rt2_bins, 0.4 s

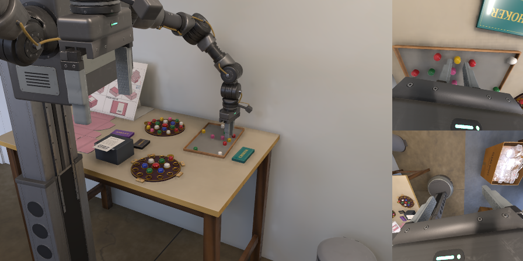R 414 -479 591, 0 0 -100, 0 -100 0, 110. L 373 598 44, 0 0 -100, -27 -96 0, 26. Base. Camera 687 -928 779, -27 87 -42, 96 30 0

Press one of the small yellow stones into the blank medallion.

0 128 128 128 128 128 128 0 128 128 117 128 128 128 194 128 128 128
